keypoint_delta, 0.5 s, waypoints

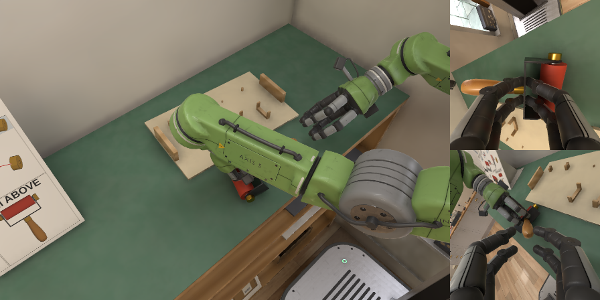R 201 582 507, -79 53 -32, 9 62 78, 27, tips 18 -22 147, 18 21 147, -18 22 147, -18 -21 146. L 75 662 454, 46 86 23, -80 51 -32, 0, tips 18 6 146, 18 -7 145, -18 -7 146, -18 6 146. Base. Camera 712, 1 80 60, 100 -1 0

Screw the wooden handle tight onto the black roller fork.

R504495502502503502500498495t500500500i500500500m500500500r500501501 L543498517429522471433535473t500478488i500532478m500534476r500468478 B499500500
